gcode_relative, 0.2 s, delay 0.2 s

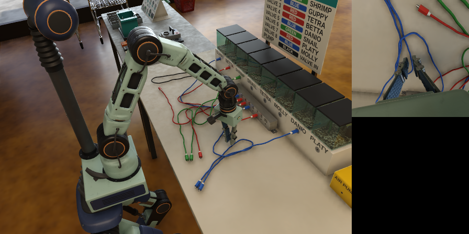R 493 5 57, 9 5 -99, -45 89 0, 15. Base. Camera 75 -794 929, 18 75 -63, 94 -32 -10

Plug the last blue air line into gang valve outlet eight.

G91 G1 X0.0 Y0.5 Z-1.9 A0.0 B0.0 C0.8 S15.0
